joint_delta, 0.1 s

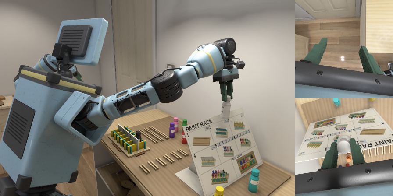R joints 154 55 -111 45 -96 114 -93, 486 -640 386, -6 -19 -98, -96 26 1, 27. L joints 114 86 -52 130 -90 93 13, 414 396 339, 57 0 -82, -41 -86 -29, 70. Torso joints 424. Base. Camera -354 -933 651, 71 63 -30, 66 -75 -1

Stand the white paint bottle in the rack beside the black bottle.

R504475489516531505542473 L499501499500500499499500
